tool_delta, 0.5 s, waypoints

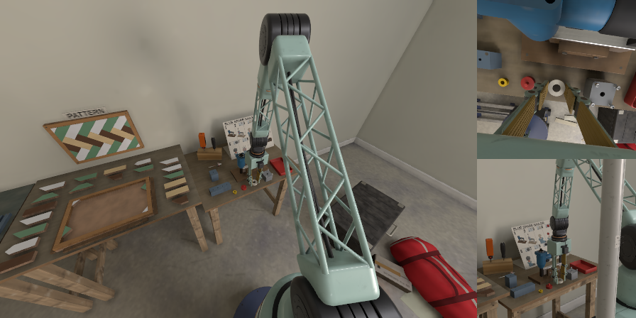R 107 831 725, 0 100 -1, 90 0 44, 45. Base. Head -18 41. Camera 867, 0 66 75, 100 0 0

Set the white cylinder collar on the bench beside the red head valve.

R500500513500501500514 B500500500 E500500
